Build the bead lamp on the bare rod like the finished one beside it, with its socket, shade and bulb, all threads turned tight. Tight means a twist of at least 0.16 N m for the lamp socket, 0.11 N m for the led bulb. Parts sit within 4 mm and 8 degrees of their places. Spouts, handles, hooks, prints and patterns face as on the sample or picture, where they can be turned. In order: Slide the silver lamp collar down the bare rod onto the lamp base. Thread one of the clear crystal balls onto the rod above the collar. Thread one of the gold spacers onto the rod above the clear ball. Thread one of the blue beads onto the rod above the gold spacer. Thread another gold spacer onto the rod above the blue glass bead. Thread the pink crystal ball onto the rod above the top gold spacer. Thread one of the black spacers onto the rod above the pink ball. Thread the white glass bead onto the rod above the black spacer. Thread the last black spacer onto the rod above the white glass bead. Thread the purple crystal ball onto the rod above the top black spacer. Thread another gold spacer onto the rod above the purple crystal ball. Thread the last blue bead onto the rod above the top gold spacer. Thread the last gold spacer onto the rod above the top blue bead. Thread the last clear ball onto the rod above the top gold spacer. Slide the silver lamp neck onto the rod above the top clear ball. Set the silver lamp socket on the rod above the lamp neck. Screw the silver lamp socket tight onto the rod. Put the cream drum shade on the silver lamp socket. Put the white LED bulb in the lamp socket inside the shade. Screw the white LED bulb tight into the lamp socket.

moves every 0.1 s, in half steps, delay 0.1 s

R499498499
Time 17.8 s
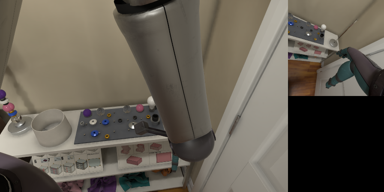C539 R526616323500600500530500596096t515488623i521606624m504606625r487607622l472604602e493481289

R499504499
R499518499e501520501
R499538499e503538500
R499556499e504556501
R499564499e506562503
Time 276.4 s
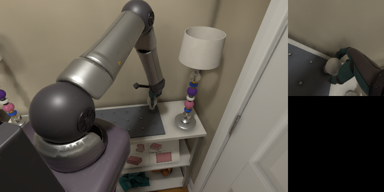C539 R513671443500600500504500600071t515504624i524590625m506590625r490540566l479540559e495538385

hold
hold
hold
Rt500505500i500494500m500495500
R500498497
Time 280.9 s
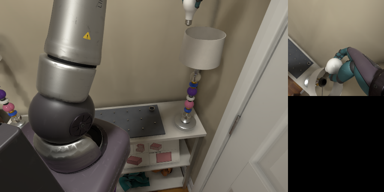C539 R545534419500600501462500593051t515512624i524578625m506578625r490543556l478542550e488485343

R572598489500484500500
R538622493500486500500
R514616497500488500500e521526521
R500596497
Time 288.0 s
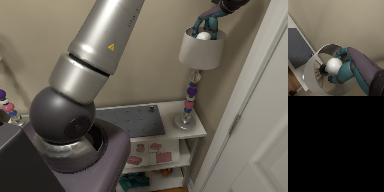C539 R560567418500600500447500585068t515506624i523588626m506588626r490540566l478539559e505498350

hold
Rt500505500i500496500m500495500
hold
Rt500505500i500496500m500495500
Rt500499500i500496500m500495500
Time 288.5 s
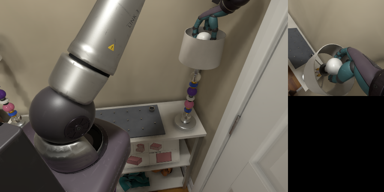C539 R560567418500600500447500585061t515509624i523585626m506584626r490540566l478539559e505498350

Rt500499500i500496500m500495500
Ri500495500m500494500
Ri500495500m500494500
Ri500495500m500494500
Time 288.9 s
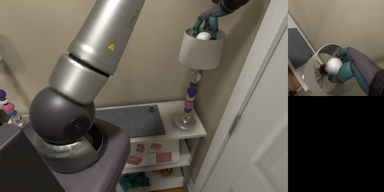C539 R560567418500600500447500585056t515508624i523580626m506578626r490540566l478539559e505498350

Ri500495500m500499499
Rt500503500i500499500m500498499
Rt501509500i500498500m500496499r500500499l501500499
Rt501514499i500495499m500493498r500500497l501500497
R499498496500506500500t501515499i499493499m500492498
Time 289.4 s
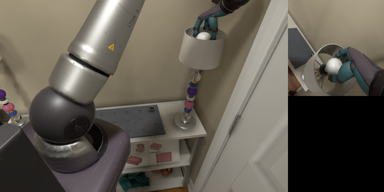C539 R560567418500600500447500585052t515509624i524577626m506576626r490540565l479539559e505498350

R499498499500528500500t501516499i499491499m500490498r500500497l501500497
R499498499500558500500r500500497e452464492
R499498499500594500500r500500497l500500498
R500500497500620500500r500500497l500500498
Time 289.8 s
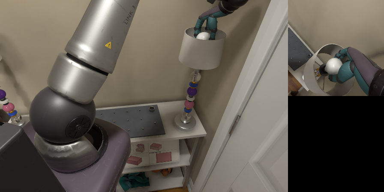C539 R560567419500600500463500593050t515510624i524576626m506575626r490540561l479539555e502496349

R500500497500638500500
R499500496500644500500r500501497l500501498e377460508
R499500496500640500500
R499502496500634500500
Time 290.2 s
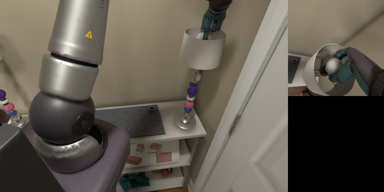C539 R561568418499600499544501590050t514510624i524576626m506574626r491540558l479540552e481486349

R499502496500630497500r499501499l500501499e368538592
R497502497499630499500
R499500499499632499500
R497498500497638497500r500502499l500501499
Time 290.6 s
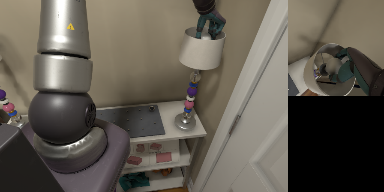C539 R561568417498600500592502539050t514510624i524575626m506574626r490541557l478541552e462494364

R497496500497642497500
R496496499497646497500e487656616
R496498499497648497500
R496498499499650499500t504516498
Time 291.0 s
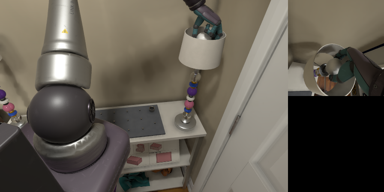C539 R561568417499600501593501463050t513510624i524575626m506574626r490543556l478542551e456517383

R496498499497638500500
R497498497497620500500
R499498496497588500500
R499498496499552501500
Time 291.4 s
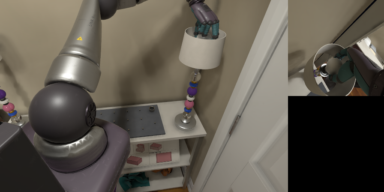C539 R561568417501600500548500412050t514510624i524576626m506575626r490543556l478542551e473529388

hold
hold
R499498499
hold
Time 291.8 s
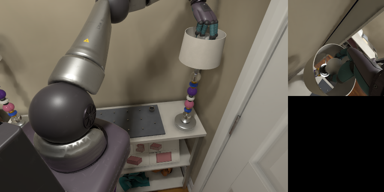C539 R560568417500600500539500408050t514510624i524576626m506575626r490543556l478542551e477530388

Rt502511499i499494498m500493498
Rt501504500i500498500m500498500
Rt500499500i500501500m500501500
R500498500500496500500t500497500i500503500m500503500
R500498500500492500500t501495500i500505500m500504500
R500498500500470500500t501491500i500513500m500514499r500498504l500498504
R501498499500444500500t501496500i500509499m501514498r500499504l500499503e432484503
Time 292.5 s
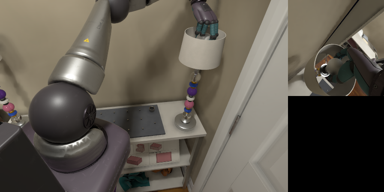C539 R561568417500600500541500409060t514506624i524581626m506580626r490543556l478542551e476529388

R500498497500410500500t500501500i500505499m501507499r500498507l501498505
R499498499500384500500m500499500l501500503
R499496499500366500500i500499500r500499505l500500503
R500498497499356499500t500501500i500499500r500500502l500500502
